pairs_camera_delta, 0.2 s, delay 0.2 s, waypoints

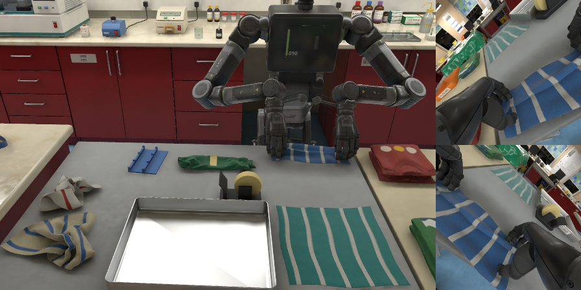R 225 18 1359, 0 86 51, 3 51 -86, 58, tips 15 10 124, 21 80 125, 4 85 125, -12 77 121, -27 79 109. L 434 31 1333, 0 88 48, 10 -47 88, 32, tips 15 -23 124, 21 -70 125, 4 -70 125, -13 -71 122, -28 -73 109. Base. Camera 1520, 0 -86 -51

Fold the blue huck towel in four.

R: position x=+0 y=+5 z=-1 rotation rx=-0.2 ry=+0.0 rz=+0.0 grip=+6 thumb thumb_x=+0 thumb_y=-4 thumb_z=+0 index index_x=+0 index_y=+8 index_z=+0 middle middle_x=+0 middle_y=+3 middle_z=+0 ring ring_x=+0 ring_y=+11 ring_z=+1 little little_x=+0 little_y=+9 little_z=+0 | L: position x=+0 y=+5 z=-1 rotation rx=+0.6 ry=+0.0 rz=+0.0 grip=+15 thumb thumb_x=+2 thumb_y=+8 thumb_z=+0 index index_x=+0 index_y=-7 index_z=+0 middle middle_x=-1 middle_y=-11 middle_z=+1 ring ring_x=+0 ring_y=-5 ring_z=+0 little little_x=+0 little_y=-5 little_z=+0
